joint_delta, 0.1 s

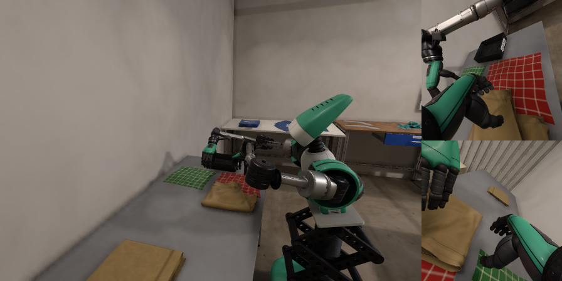R joints 97 39 -66 62 116 -82 -60, 632 -166 158, 2 16 -99, 14 98 16, 65, tips 15 7 124, 21 87 126, 4 87 126, -12 87 122, -28 90 109. L joints 118 21 -91 108 86 -57 31, 437 -127 156, 0 0 -100, -49 87 0, 65, tips 15 -6 124, 21 -86 125, 4 -86 125, -13 -87 121, -28 -89 109. Torso joints 164. Base. Camera 380 1020 681, 20 -94 -29, -98 -20 -1

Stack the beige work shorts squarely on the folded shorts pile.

R511477490493481499512501t500500500i500500500m500500500r500500500l500499500 L525513487540447468647500t500500500i500500500m500500500r500500500l500500500 B500500500
